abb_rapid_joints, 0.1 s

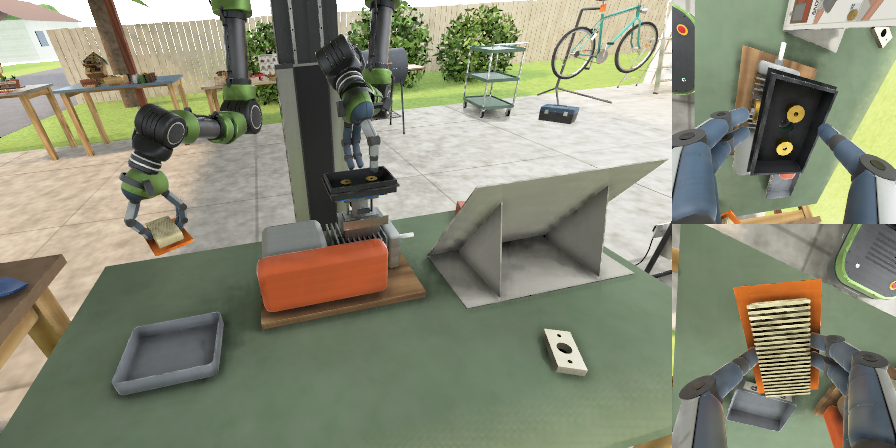R joints 25 6 101 -23 -75 -143, 488 -455 143, 0 2 -100, -47 88 2, 49, tips 0 -33 145, 12 32 146, -12 32 146. L joints -33 12 111 -35 -78 -144, 562 14 269, 26 4 -96, 95 17 26, 75, tips 0 47 146, 12 -46 147, -12 -46 147. Torso joints 672. Base. Camera 1222 -173 532, -84 15 -52, 21 98 -6
T_ROB_R: MoveAbsJ [25.1,5.6,101.5,-22.9,-75.2,-143.2], vmax, fine, tool0;
T_ROB_R: g_MoveTo 48.5;
T_ROB_R: Set_thumb [0.0,-33.2,144.7];
T_ROB_R: Set_index [11.5,32.5,146.2];
T_ROB_R: Set_middle [-11.5,32.3,146.5];
T_ROB_L: MoveAbsJ [-32.7,11.7,111.0,-34.7,-78.3,-144.1], vmax, fine, tool0;
T_ROB_L: g_MoveTo 75.3;
T_ROB_L: Set_thumb [0.0,46.8,145.8];
T_ROB_L: Set_index [11.5,-45.5,146.7];
T_ROB_L: Set_middle [-11.5,-45.5,146.8];
Set_torso [671.7];
Set_base [0.0,0.0,0.0];

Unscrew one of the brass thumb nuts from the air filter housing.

T_ROB_R: MoveAbsJ [27.0,5.4,90.2,-25.3,-64.6,-137.6], vmax, fine, tool0;
T_ROB_R: g_MoveTo 33.6;
T_ROB_R: Set_thumb [0.0,-18.0,141.1];
T_ROB_R: Set_index [11.5,18.6,143.3];
T_ROB_R: Set_middle [-11.5,18.2,143.7];
T_ROB_L: MoveAbsJ [-32.7,11.6,111.0,-34.8,-78.4,-144.1], vmax, fine, tool0;
T_ROB_L: g_MoveTo 75.6;
T_ROB_L: Set_thumb [0.0,46.3,145.7];
T_ROB_L: Set_index [11.5,-45.3,146.7];
T_ROB_L: Set_middle [-11.5,-45.3,146.7];
Set_base [-0.1,0.0,0.0];
